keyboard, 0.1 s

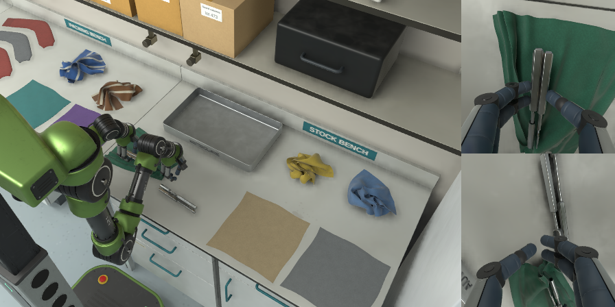R -225 1361 1026, 0 100 0, -70 0 -71, 5, tips 0 -11 144, 12 12 146, -12 11 146. L -418 1402 1159, 0 100 0, 53 0 85, 19, tips 0 19 145, 12 -17 147, -12 -17 146. Base. Camera 1437, -1 77 64, 100 1 0

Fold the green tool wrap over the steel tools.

R> a4 f1 w18 e1 x5 thumb 0 -3 1 index 0 2 1 middle 0 2 1 L> x15
